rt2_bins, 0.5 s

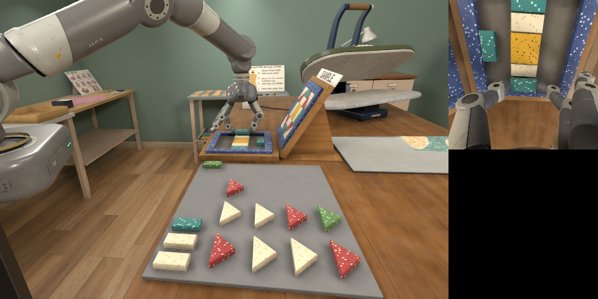R 707 293 54, 0 0 -100, -91 42 -1, 52, tips 0 -38 176, 30 111 168, 0 37 178, -30 114 166. Base. Camera 365 -609 340, 26 89 -36, 95 -30 -4

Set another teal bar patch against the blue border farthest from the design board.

0 128 128 117 128 128 128 193 128 128 128 128 130 127 128 129 128 128 128 128 128 128 128
